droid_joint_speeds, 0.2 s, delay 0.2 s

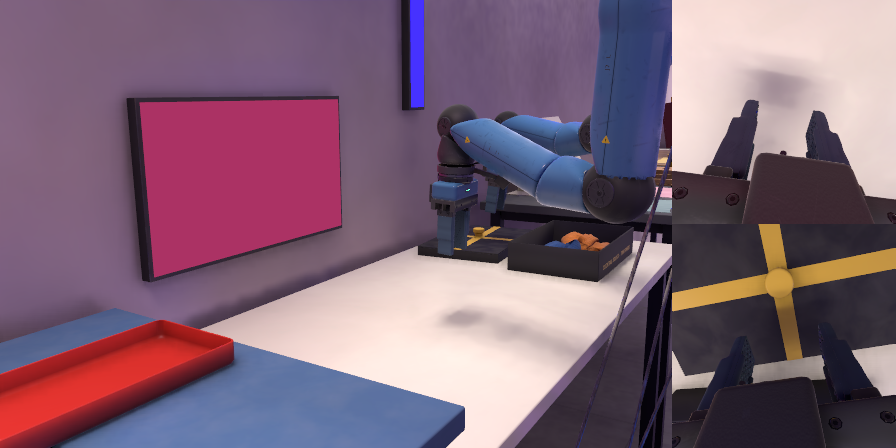R joints 28 26 73 5 -92 -33, 562 -452 117, 13 2 -99, 9 -100 -1, 60. L joints -16 -4 117 0 -110 16, 395 126 139, 5 -2 -100, 0 -100 2, 45. Torso joints 743. Base. Camera -141 1179 403, 60 -78 -18, -79 -61 -3

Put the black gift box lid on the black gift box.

[0.00, 0.01, -0.02, 0.00, 0.01, 0.00, 0.37, 0.00, 0.01, -0.01, 0.00, 0.00, 0.00, 0.52, 0.000, 0.000, 0.000, 0.00]
